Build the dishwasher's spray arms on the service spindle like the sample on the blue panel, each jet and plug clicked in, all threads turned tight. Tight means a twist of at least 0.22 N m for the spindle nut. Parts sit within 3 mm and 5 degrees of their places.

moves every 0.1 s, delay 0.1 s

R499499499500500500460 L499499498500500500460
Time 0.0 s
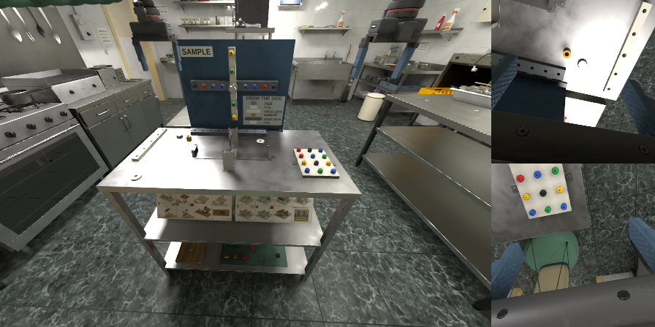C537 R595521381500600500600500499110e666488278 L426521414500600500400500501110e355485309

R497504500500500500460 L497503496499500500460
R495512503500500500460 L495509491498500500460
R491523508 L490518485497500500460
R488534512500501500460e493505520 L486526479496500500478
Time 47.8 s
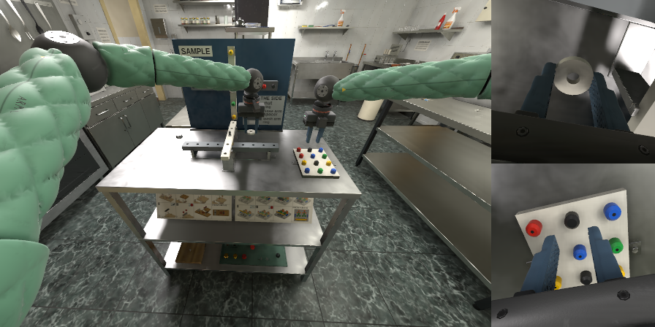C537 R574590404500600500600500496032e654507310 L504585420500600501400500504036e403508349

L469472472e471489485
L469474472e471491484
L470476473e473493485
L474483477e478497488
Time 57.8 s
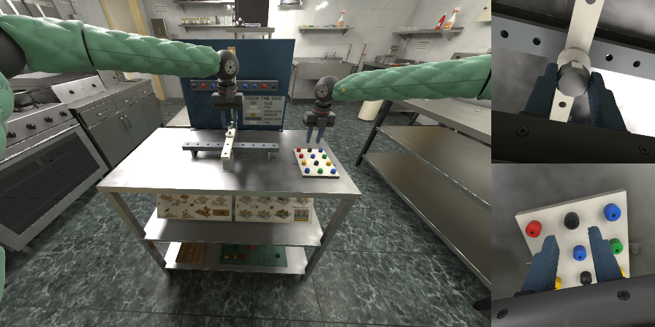C537 R574590405500600500600500496032e654507310 L483571402500600500400500504033e377498334

hold
hold
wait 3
L498502499
L498505499
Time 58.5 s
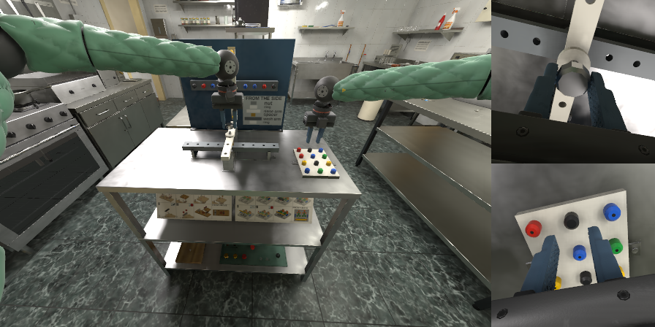C537 R574590404500600500600500496032e654507310 L483571402500600500400500504033e377498334

L498507499
L499506499
L499505499
L499504499
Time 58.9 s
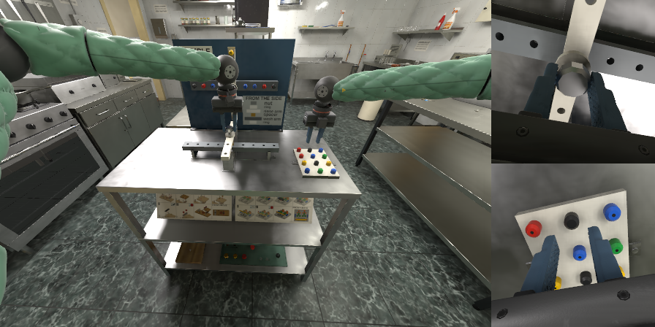C537 R574590404500600500600500496032e654507310 L483574402500600500400500504033e376500335

L499503499
L499501499500501500500
L498500499500506500500
L498501499500513500500
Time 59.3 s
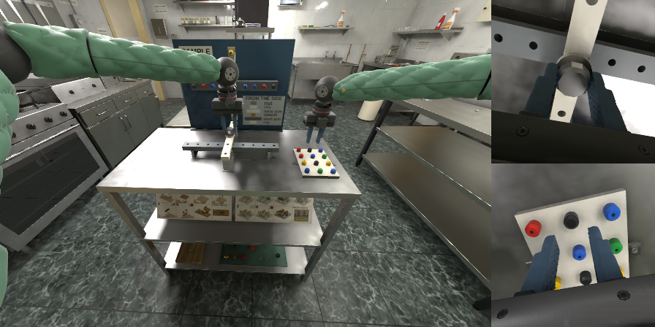C537 R574590405500600500600500496032e654507310 L483576402500600500400500506033e376501335

L498501499500529500500e503512507
L498501499500544500500
L498501499500551500500e501519509
L498501499500551500500
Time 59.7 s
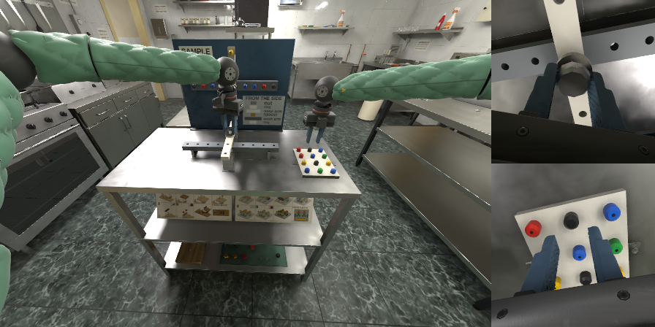C537 R574590405500600500600500496032e654507310 L483575402500600500415500553033e375504336

L498501499500552500500e501518508
L498501499500552499500
L498501499500552499500e501519508
L498501499500551500500
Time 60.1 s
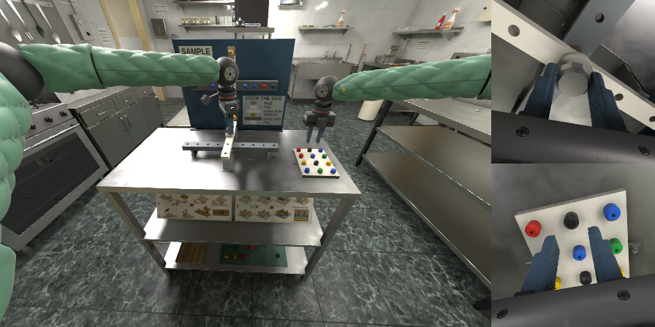C537 R574590405500600500600500496032e654507310 L483575402500600500476500597033e373510338

L498501499500552500500e502516507
L498501499500553500500
L498501499500551500500e503516507
L498501499500552500500
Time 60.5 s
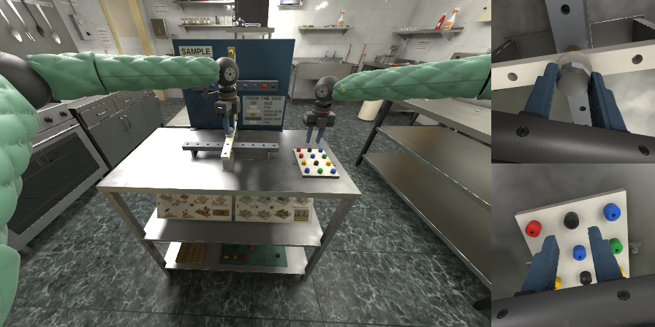C537 R574590405500600500600500496032e654507310 L483576402500600499551500586033e373515339

L498501499500551500500e504515507
L498501499500553499500
L498501499500553499500e503514506
L498501499500551500500
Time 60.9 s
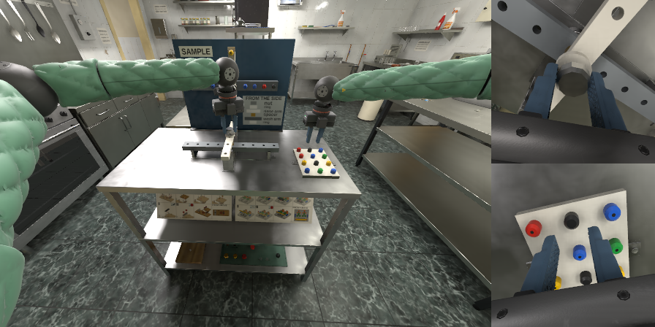C537 R574590405500600500600500496032e654507310 L483576402500600499597500525033e372520341

L498501499500552500500e504514506
L498501499500552499500
L498501499500551499500e503514505
L498501499500548499500
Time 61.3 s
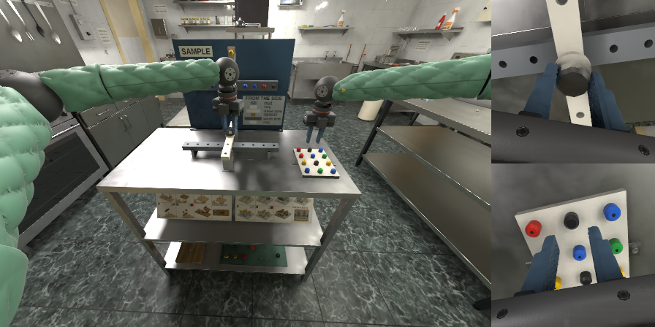C537 R574590405500600500600500496032e654507310 L483576402500600499587500451033e372524342

L498501499500531499500
L498501499500511500500
hold
hold
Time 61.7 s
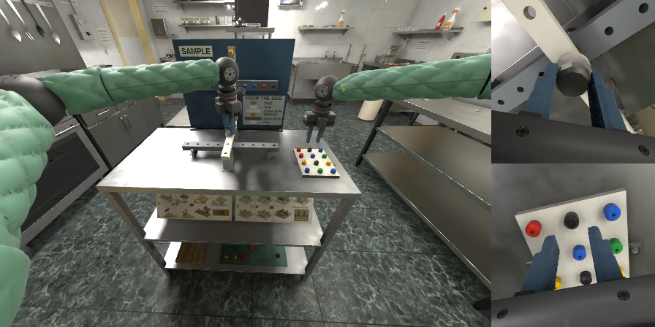C537 R574589405500600500600500496032e654507310 L483576402500600500563500423033e372527342

L498500499499494500511e504502503
L498500499499486500500
L498500499500470500500e504498502
L498500499500455500500
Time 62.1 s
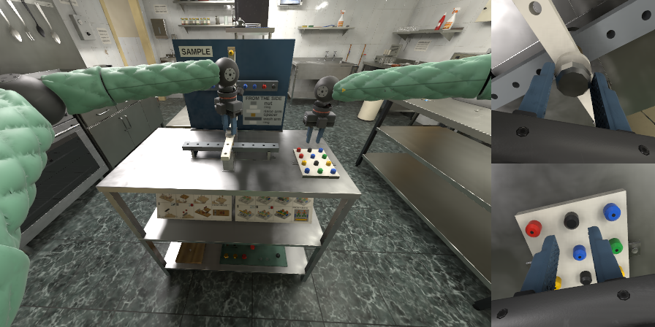C537 R574590405500600500600500496032e654507310 L483576402500600499575500433044e372526342

L499497498500448500500e505493501
L500498498500447500500
L500498499500446500500e505493501
L499499499500447500500
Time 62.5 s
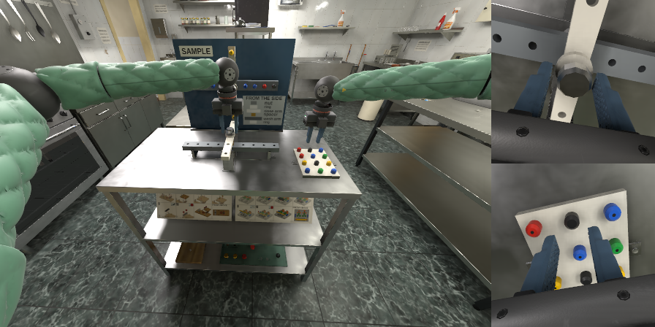C537 R574590404500600500600500496032e654507310 L483576401500600499600500505044e372522341

L499498499500448500500e507493502
L499499499500448500500
L499498499500448500500e506493501
L499499499500448500500
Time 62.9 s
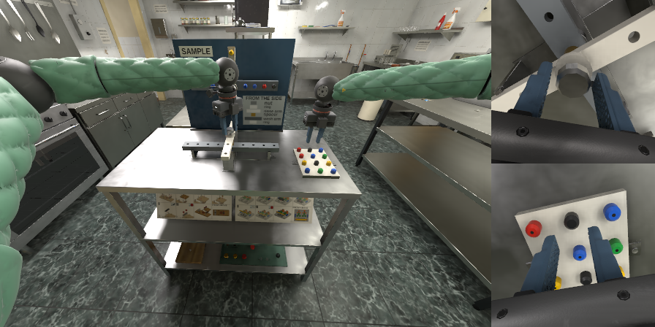C537 R574590404500600500600500496032e654507310 L483576402500600499566500575044e372518340

L499498499500446500500e506492501
L499498499500447500500
L499498499500447500500e507491501
L499499499500447500500
